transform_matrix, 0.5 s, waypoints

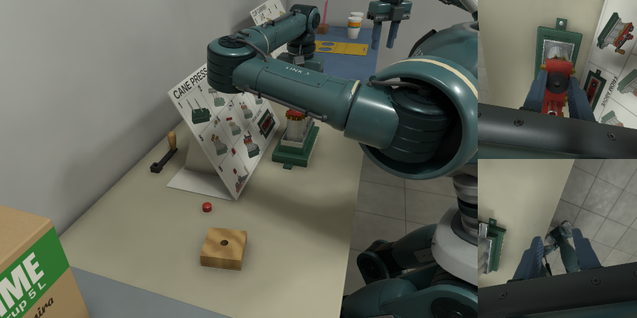R 370 -341 251, 1 0 -100, -51 -86 -1, 41. L 412 12 168, 0 1 -100, 93 36 0, 28. Base. Camera -116 742 570, 60 -58 -55, -71 -71 -2
right matrix: 0.862 -0.507 0.007 0.370 -0.507 -0.862 0.004 -0.341 0.004 -0.007 -1.000 0.251; gripper: 0.041
left matrix: -0.360 0.933 0.002 0.412 0.933 0.360 0.005 0.012 0.004 0.004 -1.000 0.168; gripper: 0.028
base: 0.000 0.000 0.000

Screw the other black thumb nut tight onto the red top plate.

left matrix: -0.364 0.931 0.001 0.412 0.931 0.364 0.005 0.011 0.004 0.003 -1.000 0.167; gripper: 0.039
